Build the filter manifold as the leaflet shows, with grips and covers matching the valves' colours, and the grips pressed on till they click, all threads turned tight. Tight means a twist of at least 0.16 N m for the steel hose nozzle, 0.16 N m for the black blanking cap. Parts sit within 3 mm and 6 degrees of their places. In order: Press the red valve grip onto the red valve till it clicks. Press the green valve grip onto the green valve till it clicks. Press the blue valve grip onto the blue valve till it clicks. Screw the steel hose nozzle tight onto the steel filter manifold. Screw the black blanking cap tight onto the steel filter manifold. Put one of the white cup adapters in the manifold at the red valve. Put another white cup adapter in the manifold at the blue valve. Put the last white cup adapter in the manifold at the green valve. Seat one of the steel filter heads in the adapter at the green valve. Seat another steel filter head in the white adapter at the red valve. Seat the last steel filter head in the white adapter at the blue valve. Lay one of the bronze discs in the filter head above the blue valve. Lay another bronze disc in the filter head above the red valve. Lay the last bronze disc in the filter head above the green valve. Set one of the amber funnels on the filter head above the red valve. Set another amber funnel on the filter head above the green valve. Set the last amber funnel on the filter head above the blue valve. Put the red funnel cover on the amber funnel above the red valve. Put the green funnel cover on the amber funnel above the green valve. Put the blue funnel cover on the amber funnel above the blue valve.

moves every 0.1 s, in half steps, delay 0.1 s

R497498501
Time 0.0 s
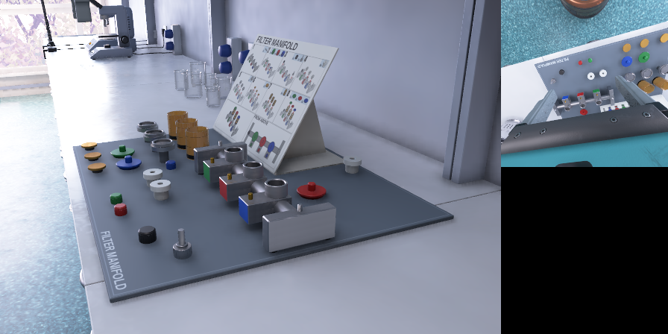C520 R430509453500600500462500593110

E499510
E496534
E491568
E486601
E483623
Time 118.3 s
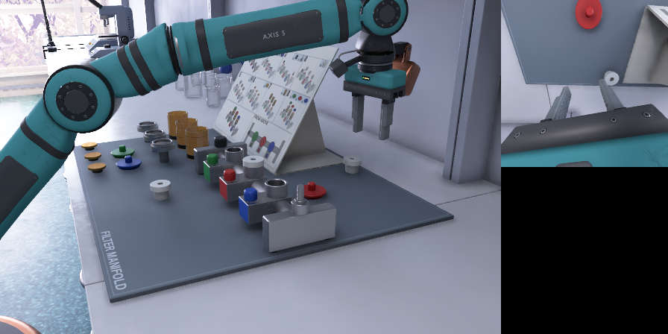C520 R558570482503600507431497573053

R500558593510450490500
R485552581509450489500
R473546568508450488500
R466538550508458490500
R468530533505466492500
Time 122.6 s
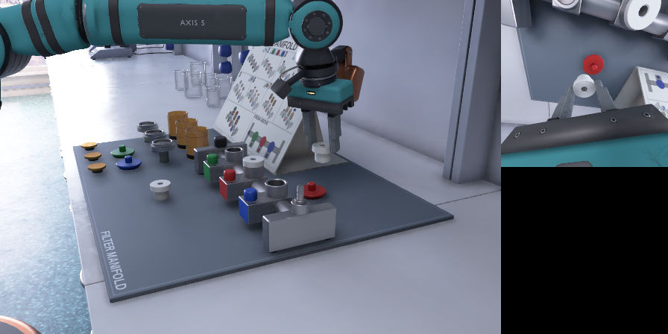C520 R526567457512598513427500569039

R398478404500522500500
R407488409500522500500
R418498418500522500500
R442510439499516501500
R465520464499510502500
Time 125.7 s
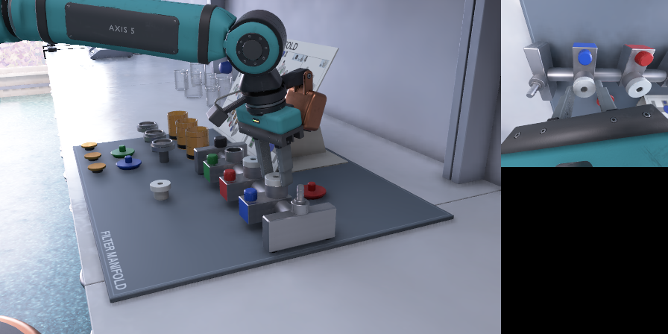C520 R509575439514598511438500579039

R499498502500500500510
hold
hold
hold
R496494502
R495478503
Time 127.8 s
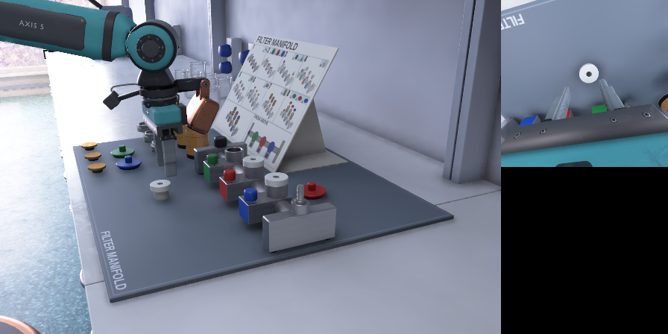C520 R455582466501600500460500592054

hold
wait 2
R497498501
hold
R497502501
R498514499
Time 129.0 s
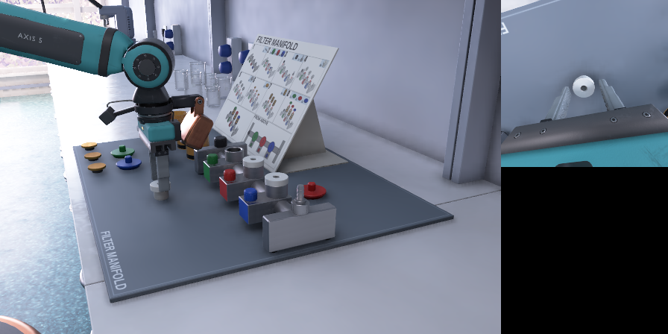C520 R453589467500600500460500592054

hold
hold
R498498499498500499476
hold
hold
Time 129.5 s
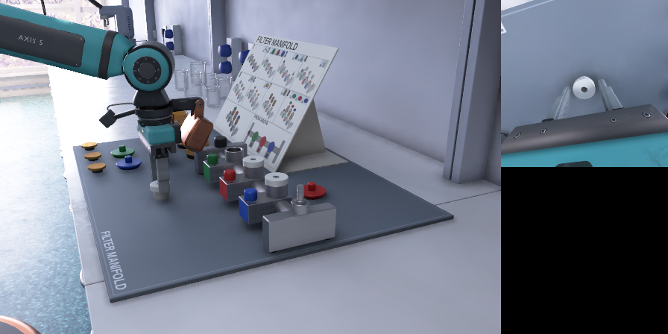C520 R453589467500600500460500592039

hold
R497496501
R497484501
R497470501
R497468501
hold
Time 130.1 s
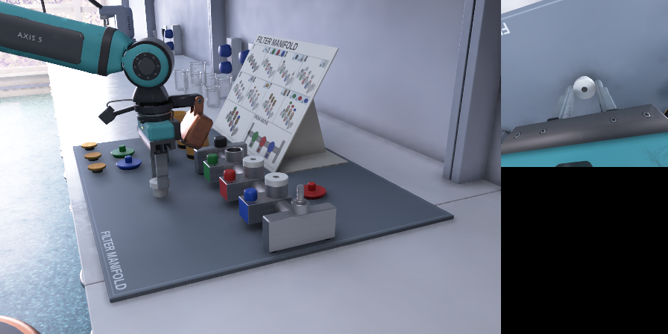C520 R453586467500600500460500592039

hold
hold
R498496499
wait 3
R498498499
hold
hold
R506472502
R517444507
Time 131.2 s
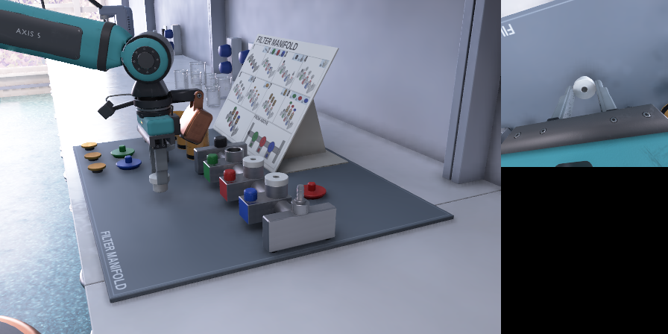C520 R453585467500600500460500592039

R541418520
R565410532
R587418546
R603430555
R612448559
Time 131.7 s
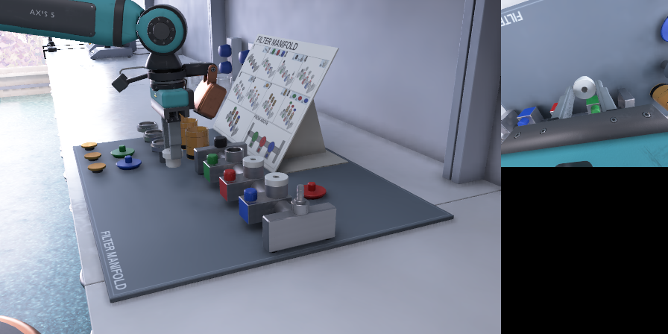C520 R466569473500600499460501592039

R618464559
R613484557
R600500552
R569516536
R538524523
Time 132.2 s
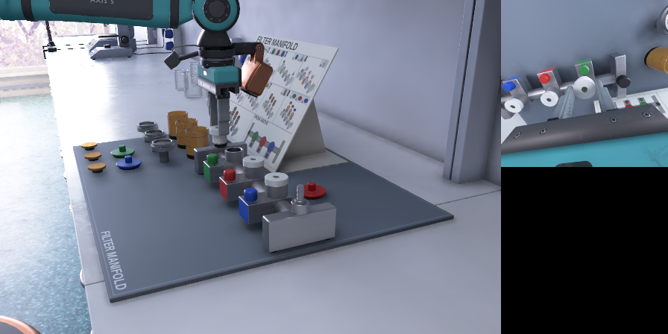C520 R486566483500600499461500592039

R514520508
hold
hold
hold
hold
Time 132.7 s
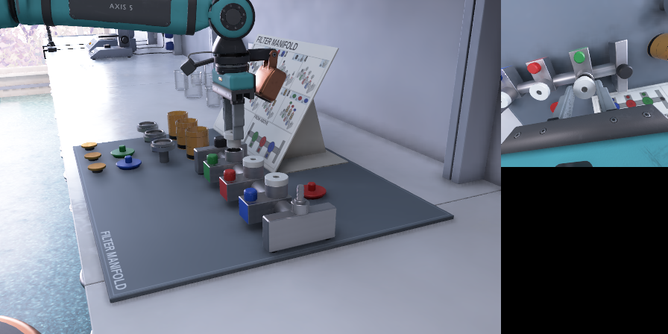C520 R489569485500600500460500592039

hold
R497500501
R499504502
R499508502
R500510500
R498512499
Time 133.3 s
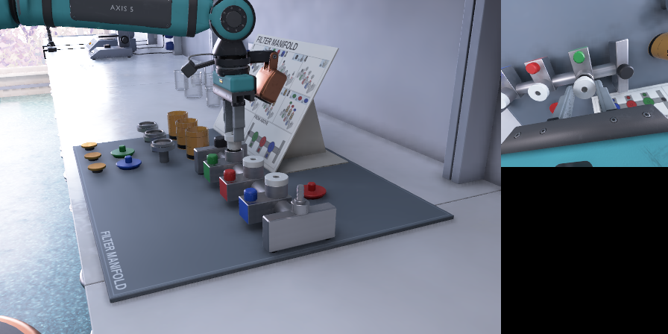C520 R489571485500600500460500592039

R498512499
R498512499
R498514499
R498512499
R498512499501500498500
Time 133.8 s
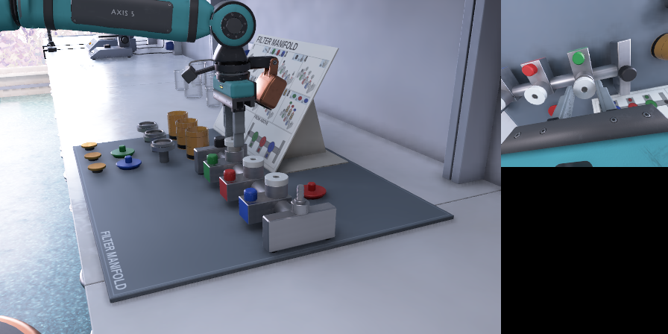C520 R489574485500600500460500592039

R500512500
R500512500
R500510500
hold
hold
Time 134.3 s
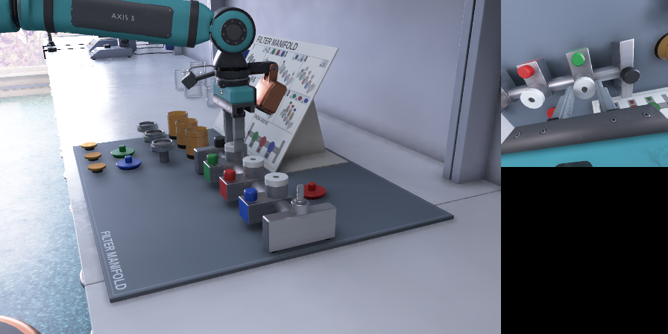C520 R489575485500600500460500592039

hold
R498498499500500500500
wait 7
R498498499500500500510
hold
hold
R497496501
R497492501
R497472503
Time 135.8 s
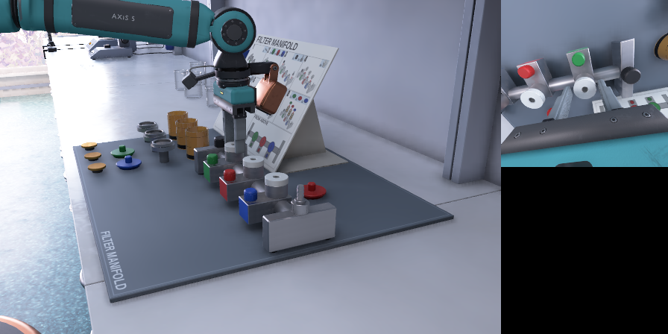C520 R489575485500600500460500592049

R491450511
R470436535
R447436562500500500521
R425450589
R413466606
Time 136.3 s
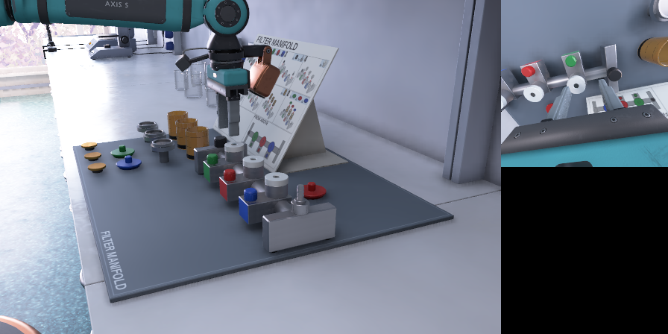C520 R483565492500600500460500592070

R407482615500500500500
R404492618
R401502619
R400508620
R401514619
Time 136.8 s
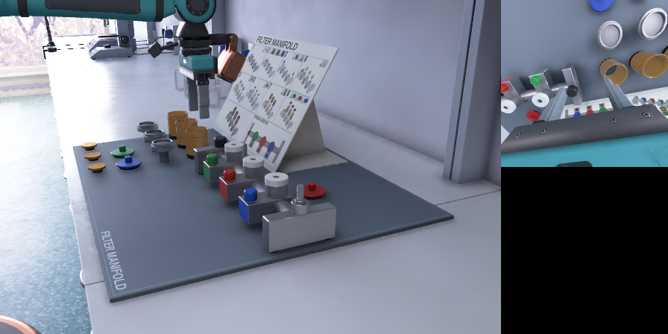C520 R465564515500600500460500592070

R401516619
R402520617
R404522618
R404528618
R404530618
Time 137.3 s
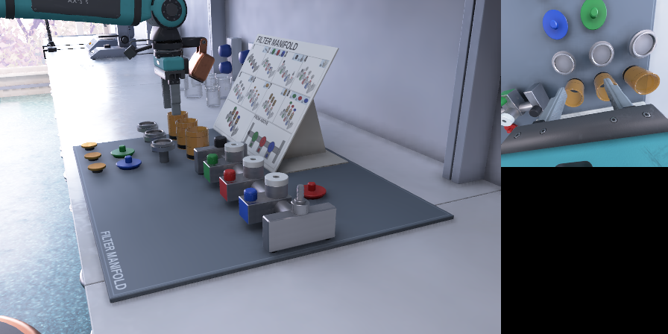C520 R446568538500600499460501592070

R404536616
R407540610
R420544596
R437542575
R461530546
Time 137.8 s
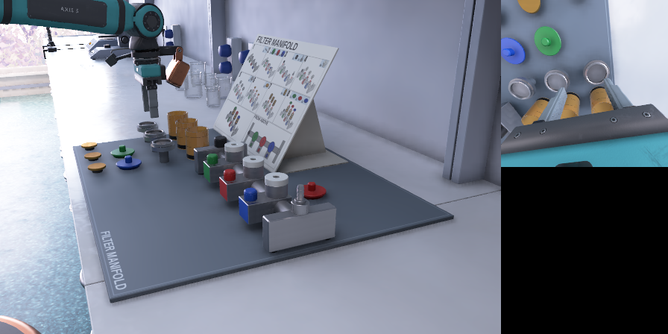C520 R429576559500600499460501592070

hold
hold
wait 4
R499498497
R500498496
hold
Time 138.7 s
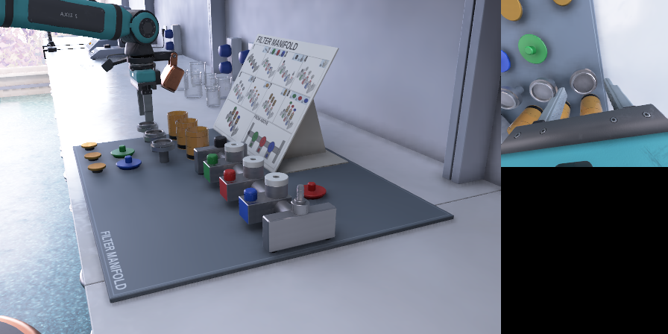C520 R427579562500600500460500592070

hold
hold
R499500497
R501514498
R502530496
R502542496
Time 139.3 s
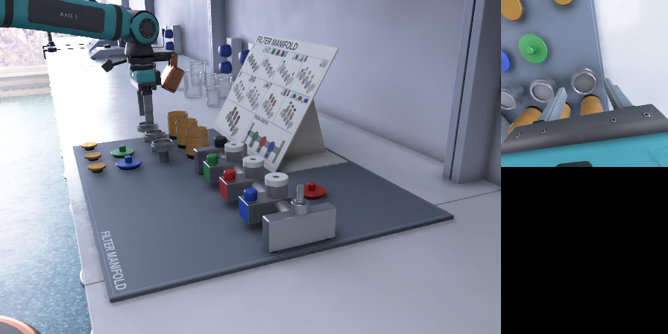C520 R427580562500600500460500592070

R501542498
R499530497
hold
hold
hold
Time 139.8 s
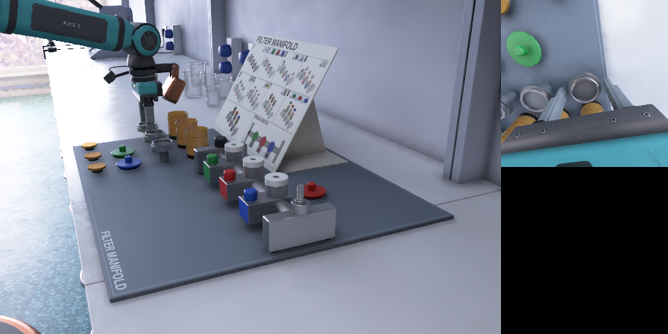C520 R427586561500600500460500592070

R498498499500500500475
hold
hold
hold
R499494497
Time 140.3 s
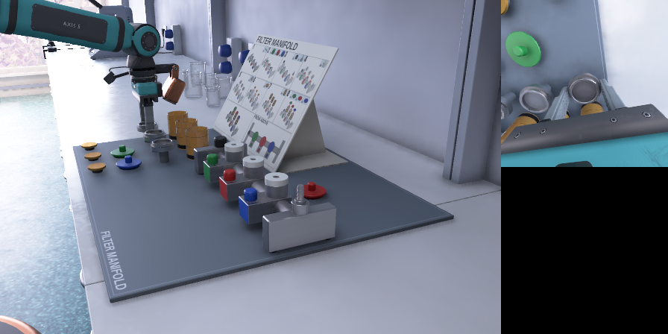C520 R427587562500600500460500592056

R499482497
R499466497
R499456497
R499454497
R499466497
R499478497
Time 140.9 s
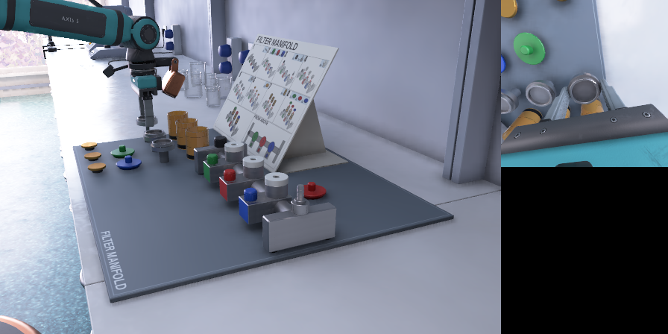C520 R427581561500600500460500592056

hold
hold
hold
R508470486
R522444470
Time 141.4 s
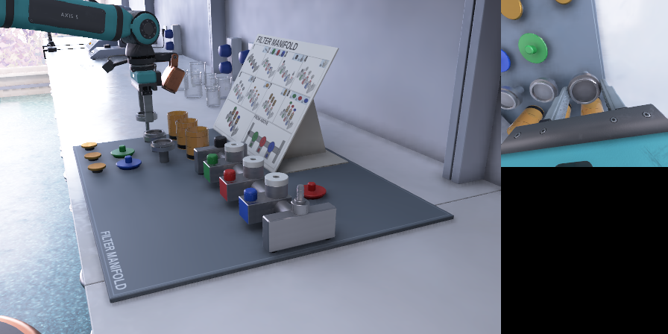C520 R428578561500600500460500592056

R545426441
R565426415
R580436395
R588446386
R590456382
